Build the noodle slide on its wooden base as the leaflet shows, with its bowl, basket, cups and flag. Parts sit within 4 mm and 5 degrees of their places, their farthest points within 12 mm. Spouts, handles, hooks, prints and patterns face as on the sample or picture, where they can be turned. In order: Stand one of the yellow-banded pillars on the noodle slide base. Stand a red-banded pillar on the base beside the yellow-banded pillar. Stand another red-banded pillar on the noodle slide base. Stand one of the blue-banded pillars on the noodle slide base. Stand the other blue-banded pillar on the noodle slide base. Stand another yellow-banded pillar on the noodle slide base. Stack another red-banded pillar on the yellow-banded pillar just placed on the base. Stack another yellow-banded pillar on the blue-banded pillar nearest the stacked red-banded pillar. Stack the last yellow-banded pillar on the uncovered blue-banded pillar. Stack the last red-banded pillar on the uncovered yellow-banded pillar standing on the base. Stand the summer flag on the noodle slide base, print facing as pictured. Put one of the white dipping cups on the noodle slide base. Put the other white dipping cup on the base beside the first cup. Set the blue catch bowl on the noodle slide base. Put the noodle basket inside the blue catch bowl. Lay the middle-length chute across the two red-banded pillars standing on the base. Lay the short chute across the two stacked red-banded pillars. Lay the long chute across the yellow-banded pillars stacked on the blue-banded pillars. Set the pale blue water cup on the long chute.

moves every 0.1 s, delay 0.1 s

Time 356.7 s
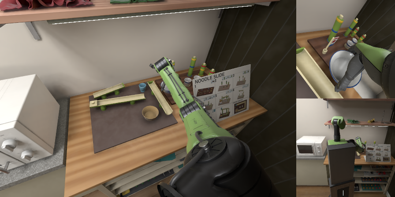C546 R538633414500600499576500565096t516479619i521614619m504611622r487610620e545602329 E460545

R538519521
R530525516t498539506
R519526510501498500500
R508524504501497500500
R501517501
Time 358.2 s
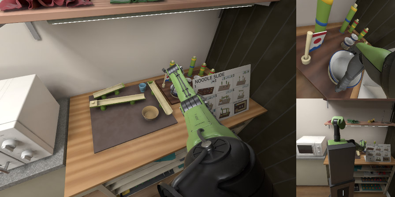C546 R553648422498600503580500560096t515479619i521614619m504611622r488610620e545599331 E460545

R500501499501502501500
R500504500
R500506500500499500500
R500506499
R499505499500499500500
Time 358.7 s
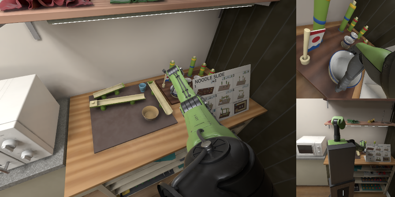C546 R553651421497600504581501559096t515479619i521614619m504611622r488610620e545599331 E460545

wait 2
Rt498535506i498473506
Rt498514504i499488504m500495501r500496501
Rt500499500i500501500m500501500r500501500
R500498499t500498499i500502499m500502499r500502499
R500493500500501500500t500497498i500502498m500503498r500503498
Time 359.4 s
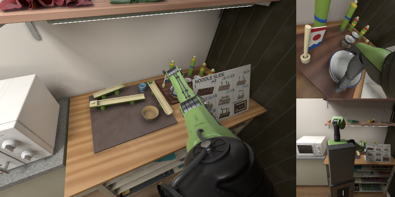C546 R552651421497600503581501559096t515477618i522617618m504613621r488612619e545599331 E460545

R500486500500502500500t499497497i500502497m500503497r500503497
R500480500500503500500t500493494i500508493m500509493r500511492
R500479499500503500500t498493495i500506496m500510493
R500486499t500496497m500507496r500508495
Rr500503498
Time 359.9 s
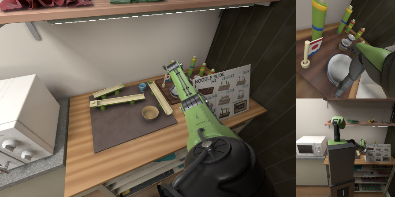C546 R553643422497600504583501556096t514470613i522624612m504623614r487622611e546598332 E460545

hold
Rm500499500
hold
Rt500502501i500497502m500499501r500499501
R500500500t501507505i501492506m501495504r500476507
Rt500513508i502487509m501489508r500436496
Rt499515509i502486509m502485510r502424470
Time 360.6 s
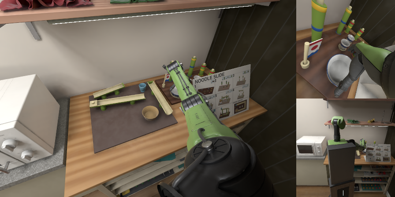C546 R553643422497600503583501556096t515473615i522619616m505621616r487610615e546597332 E460545

Rt502512506i501489506m501487507r503444454
Rr503477463
Rt500503501m500497501
Rr500499493
Rr500500495
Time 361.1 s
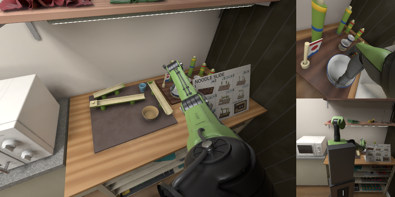C546 R553643422497600504583501556096t516488623i524606624m506606625r490540571e546597332 E460545

Rr500500496
hold
hold
R495496494501500499500t500506501i500495501m500496500
R490491488501500497500t500516501i500485501m500488500
R485488481501498496500t500516501i500485501m500487500
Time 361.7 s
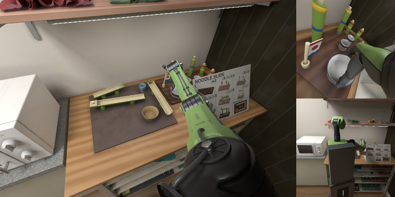C546 R551642420498600504583499556096t515491623i523603625m506604625r490540566e548600330 E460545

R481487477502496495500t500514500i500488500m500487500
R478489473502493495500t500514500i500488500m501487500
R477490471503491495500t500515500i500488500m501487500
R476492469504488495500t500515500i500488500m500488500
R476494467504486495500t500512500i500488500m500488500
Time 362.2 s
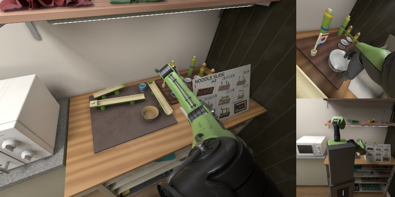C546 R542636408506599509577489563055t515513624i523582625m507585625r490540566e555607323 E460545

R476495466504484496500t500509500i500488500m500488500
R476497467504483496500t500508500i500488500m500489500
R478499468505482497500t500507500i500495500m500489500
R479500470505482498500t500502500i500495500m500496500
R480500472504482498500t500503500m500496500
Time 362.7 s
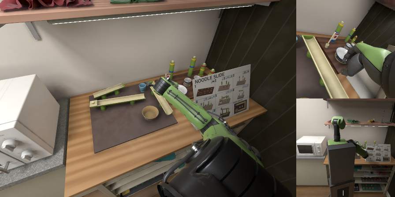C546 R530634390510597521553477581023t515528624i523565626m506567625r490540566e567612311 E460545

R481501473504482499500t501504499i500496499
R482502474504482499500t502517495i499491497m499492497r500500497
R484502475503482499500t501504499i500497499m500498499r500500499
R485502476503482499500t501511497i499494499m500494498r500500498
R485502477503481499500t499491503i501505502m500503502r500500502
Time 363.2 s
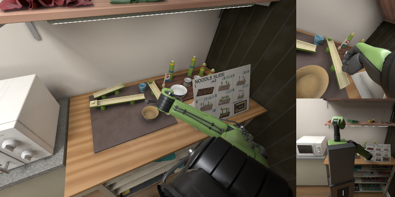C546 R520634374502595532519468593005t516539622i523558624m506560623r490540565e582607303 E460545

R485503478502481499500m500503502
R486504479501482499500
R487505481500482499500
R488506483500481499500t500499500
R490508485498481499500
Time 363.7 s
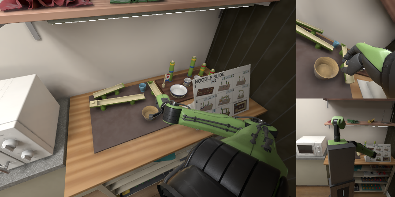C546 R513635364494594534488465593016t515531624i524562625m506562625r490540566e591596302 E460545

R492510488497482498500
R494511492497484498500
R495511495497486498500
R497510498497488499500
R499508500497491499500
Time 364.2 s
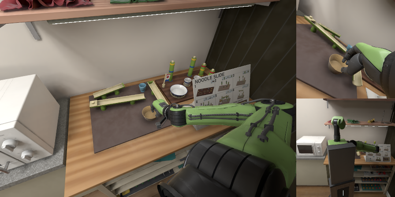C546 R509640358487595527458470585016t515531624i524562626m506562625r490540566e595579308 E460545

hold
hold
R500500500500500500500
hold
R500501500500499500500
R501507500500497500500
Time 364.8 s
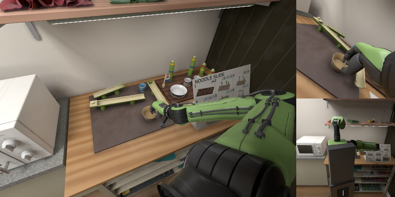C546 R508642358486596524450472582016t515531624i524562626m506562625r490540566e595573311 E460545

R502514500500495500500
R503515501500493500500
R502512501500493500500
R502509501500494500500
R501506501500496500500
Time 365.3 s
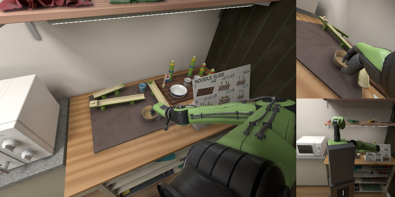C546 R509649358483596522442472576016t515531624i524562626m506562625r490540566e596578307 E460545

R500502501500498500500
hold
R500500500
hold
Rt500504500i500495500m500496500
Rt500505500m500495500
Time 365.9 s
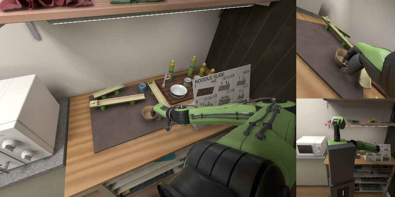C546 R510650358483596521440472575016t515531624i524562626m506562625r490540566e596578307 E460545

Ri500494500m500495500
Rt500504500i500494500m500495500
Rt500504500i500494500m500495500
Rt500504500i500494500m500495500
Rt500501499i499498499m500499499
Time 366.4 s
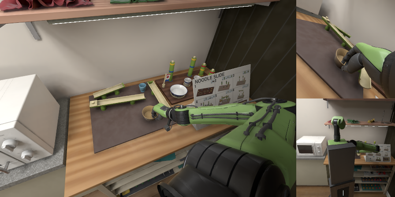C546 R510650358483596521440472575003t515537625i525554626m506554626r490540566e596578307 E460545

Rt501508497i498496498m500497498r500500499
Rt501515494i498493496m500495496r500500497
Rt502520493i499494497m499492496
Rr500500497
Ri498491496m499492496r500500497
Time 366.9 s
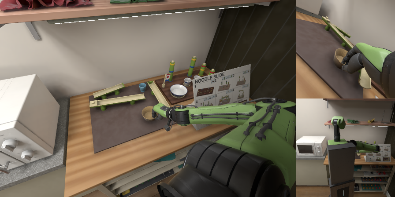C546 R510650358483596521440472575000t515539624i524552626m506554625r490540564e596578307 E460545

R500499500m500491496
R499495500500502499500r500500497
R498490500500504499500
R496486499501505499500r500501497
R495483499502507500500
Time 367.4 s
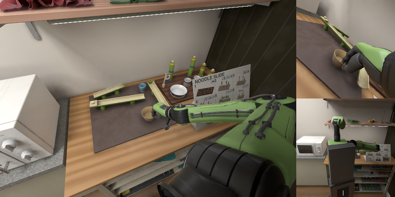C546 R509647358485596522442473577000t515539624i525552625m507555625r490540560e595576309 E460545

R496480500503511501500
R498478501504514502500m498490495r500501498
R501479504504516502500
R505481508504517502500
R508484511504517502500t503517494r500501499
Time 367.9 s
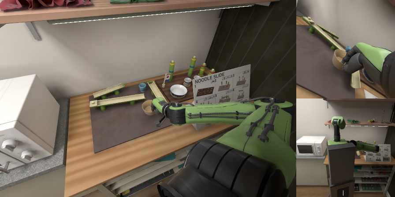C546 R509636360488594531463467587000t515539624i525552625m506555625r490542557e595579309 E460545

R509487514503517502500
R511489517503518502500
R513490520502518501500
R515491522501518501500
R516492523501518500500
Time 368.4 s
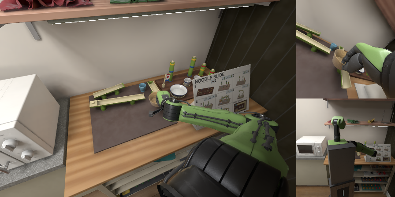C546 R515630369497592538495462592000t515539624i525552625m506554625r490543556e590594305 E460545

R517494524500518500500
R519495525499518500500
R520496527499518500500
R521497529498518500500
R523498531497518500500
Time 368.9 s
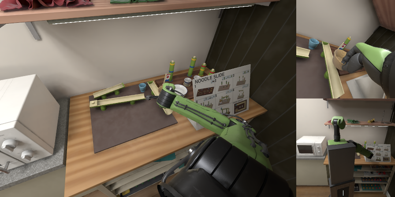C546 R527628385510594534530465589000t515539624i525552625m506554625r490543556e577606309 E460545

R526499534497517500500
R529500537497516501500
R531502538497515501500
R528508535498510501500
R524513529499505501500
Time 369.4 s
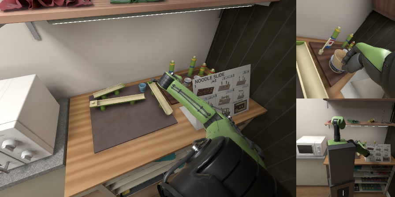C546 R541630404516596523554472579000t515539624i525552626m506554625r490543556e567606317 E460545

R516517517
R508518507500499501500
R503513502
R501504500
hold
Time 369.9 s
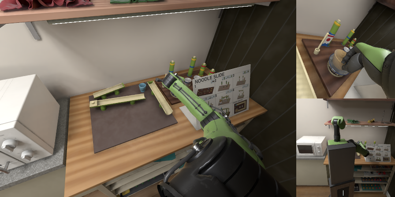C546 R545637409515596522555473579000t515539624i525552626m506554625r490543556e566607317 E460545

hold
R502501500501499499500
R504502499501498498500
R505503499501498498500
R504503499
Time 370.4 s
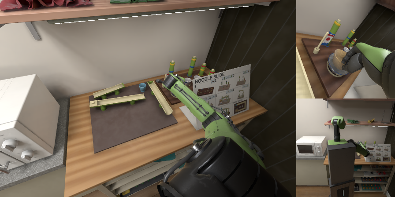C546 R547638409517596524553471580000t515539624i525552626m506554625r490543556e568607316 E460545

R503504499500499499500
R502506500500498499500
R501507500
R500507499500498500500
R500508499500498500500
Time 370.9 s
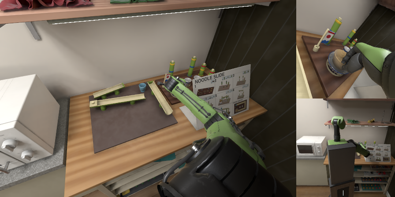C546 R548641409517596524550471581000t515539624i525552626m506554625r490543556e569607315 E460545

R501508499500498500500
R501508499500498500500
R500507500500498500500
R500504500
hold
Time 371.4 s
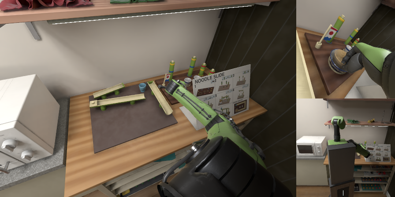C546 R548645409516596525548471583000t515539624i525552626m506554625r490543556e570608313 E460545

hold
Rt502513495i497493497m500492496
Rt501504499i499498499m500497499
R500498500t500499500i500501500m500501500
R500497500t500498500i501502500m499502500
R499495500500501500500t500497500i500503500m499503500
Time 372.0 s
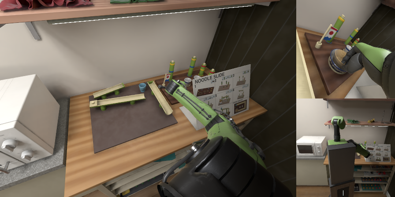C546 R548645409516596525548471583003t515537624i525554626m506556626r490543556e570608313 E460545

R499493500500502500500t500497500m500503500
R499491500500502500500i500502500
R499489500500503500500
R498486501500503500500t500501500i500503500r500499503
R498485501500503500500t500501500r500498506
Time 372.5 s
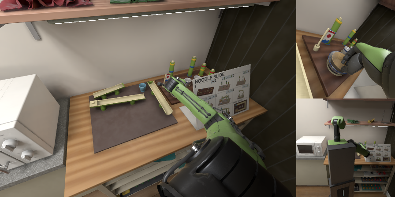C546 R548639409517596524551471581009t515534624i525557626m506559626r490543556e569607315 E460545

R499490500i499502500m500500499r500497507
R500497500500501500500r500499506
Rr500500504
Rr500500503
Rt500499500
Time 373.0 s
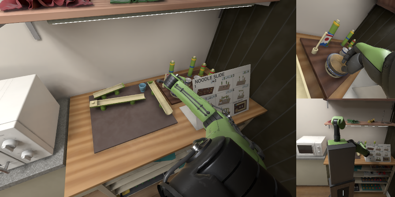C546 R548637409517596524553471580009t515535624i524559626m506559625r490540566e568606316 E460545

hold
R500500499500501500500
R500500498499503501500
R500499497499505502500
R501500496498507502500
R502500494498509503500
R502500491497511503500
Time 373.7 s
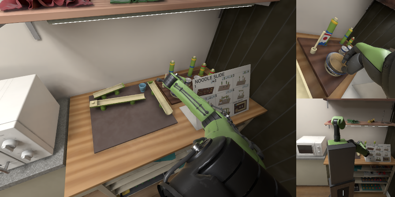C546 R548637408517596521559474576010t515534624i524559626m506559625r490540566e566606317 E460545

R502503489496513504500
R502508489495514504500
R502510491495514504500
R501509493497512504500
R501507495498510504500
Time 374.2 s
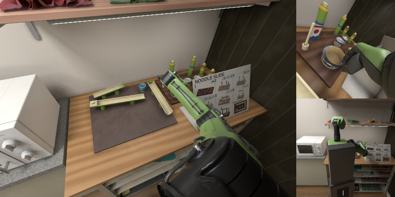C546 R549640402512599509579485559010t515534624i524559626m506559625r490540566e560608319 E460545

R501503497498508503500
R500502498499506502500
R500505499500503501500
R501508499
R500508499
